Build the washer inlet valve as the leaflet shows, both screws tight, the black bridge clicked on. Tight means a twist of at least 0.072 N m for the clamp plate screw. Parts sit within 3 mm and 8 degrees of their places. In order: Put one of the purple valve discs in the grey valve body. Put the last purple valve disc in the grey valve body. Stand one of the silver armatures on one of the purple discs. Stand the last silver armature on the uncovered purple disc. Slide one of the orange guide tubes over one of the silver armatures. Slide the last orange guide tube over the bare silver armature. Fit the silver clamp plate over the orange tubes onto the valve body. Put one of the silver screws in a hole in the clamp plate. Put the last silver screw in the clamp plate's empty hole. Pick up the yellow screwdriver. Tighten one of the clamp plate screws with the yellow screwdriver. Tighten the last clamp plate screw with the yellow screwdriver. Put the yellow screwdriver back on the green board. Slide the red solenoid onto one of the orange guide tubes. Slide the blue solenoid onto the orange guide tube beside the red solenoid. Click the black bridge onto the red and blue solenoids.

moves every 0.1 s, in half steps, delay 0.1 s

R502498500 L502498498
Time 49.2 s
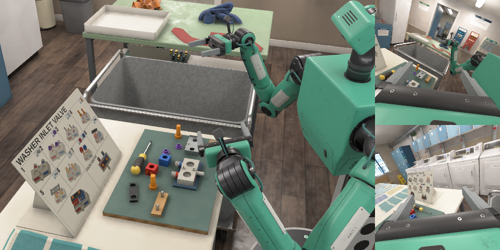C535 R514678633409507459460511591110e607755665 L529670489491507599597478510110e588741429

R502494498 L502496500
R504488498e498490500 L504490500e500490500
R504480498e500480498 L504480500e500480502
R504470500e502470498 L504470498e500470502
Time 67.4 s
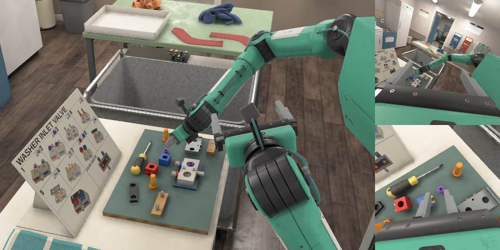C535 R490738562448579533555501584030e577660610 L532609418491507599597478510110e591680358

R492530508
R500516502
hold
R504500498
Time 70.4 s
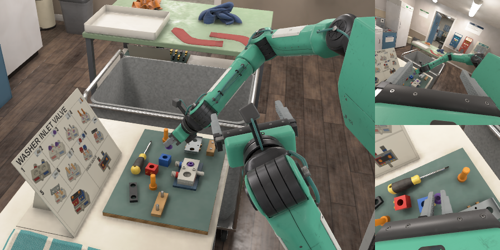C535 R493735555442579521536501593015e579656613 L532609418491507599597478510110e591680358

R542480414500444500500
R542488414500444500500
R544502412498444500500
R544514416498448500500
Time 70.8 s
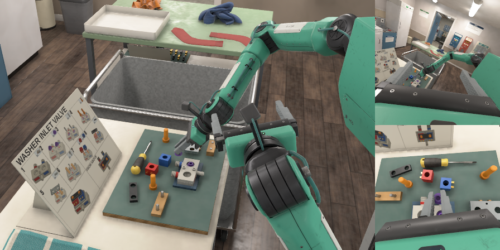C535 R501731539438579499499501600015e580654614 L532609418491507599597478510110e591680358

R534530442500464500500
R518538470500482502500
R508528488
R506512496
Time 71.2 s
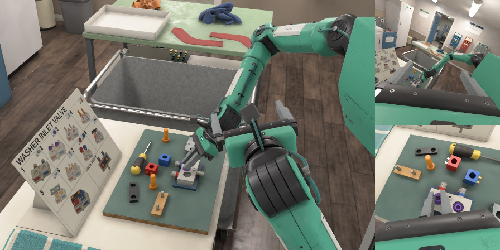C535 R508738525440578481472501596015e580658612 L532609418491507599597478510110e591680358

hold
R502500500
hold
hold
hold
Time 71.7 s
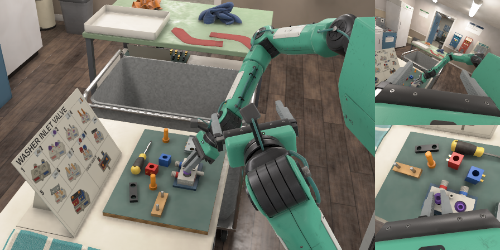C535 R508739525440578481472501596015e580658612 L532609418491507599597478510110e591680358

R502502498500500498500
R504506498
R504508498
R504510500
R502508500
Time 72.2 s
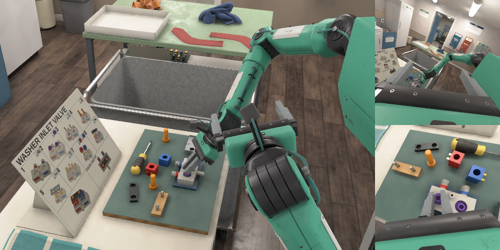C535 R508741525441578481472502596015e579659612 L532609418491507599597478510110e591680358

R502508500
R502508500
R502508500
hold
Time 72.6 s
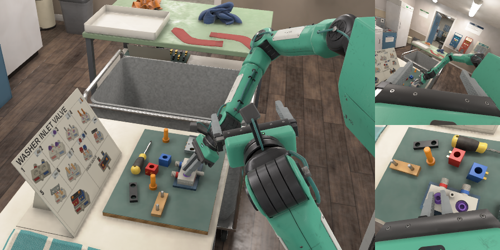C535 R508743525441578481472502596015e579660611 L532609418491507599597478510110e591680358

R502500498
hold
hold
R502498500500500500510
R502498500500500500508
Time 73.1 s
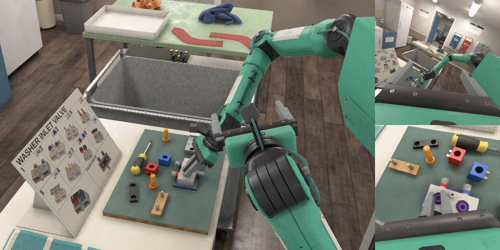C535 R508744525441578481472502596015e579660611 L532609418491507599597478510110e591680358

hold
hold
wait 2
R502496498
R498482494
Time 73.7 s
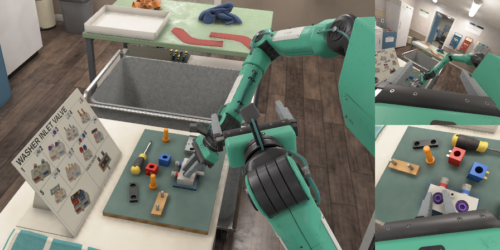C535 R508743525441578481472502596023e579660611 L532609418491507599597478510110e591680358

R492464486
R474458468500502500500
R458464448500506500500
R448472434500508500500
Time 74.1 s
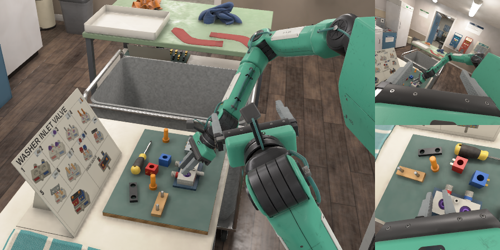C535 R503736519441578482474502596023e574662607 L532609418491507599597478510110e591680358

R446480432500508500500
R446490432500506502500
R450504438500506502500
R470520460500504500500
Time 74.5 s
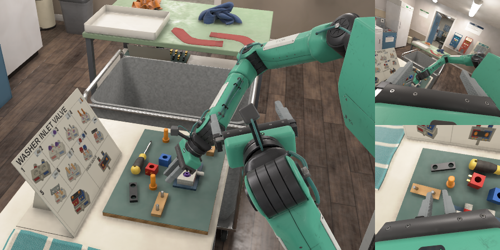C535 R491735504440578486479502598023e564670594 L531609418491507599597478510110e591680358

R490528484
R500522496
R502510500
hold
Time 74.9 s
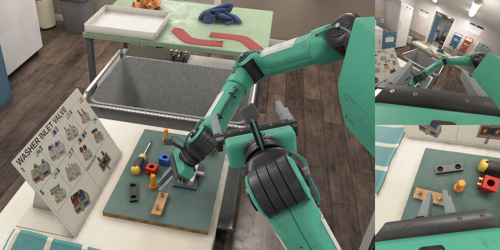C535 R489739502440578486479502598023e563673591 L532609418491507599597478510110e591680358

hold
R500512500
R500528502
R502532502
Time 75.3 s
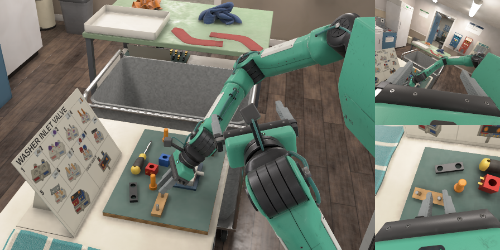C535 R488743502440579486479502598023e564674590 L532609418491507599597478510110e591680358

R502528500500500502500
R502516500
R504506500
R502500500
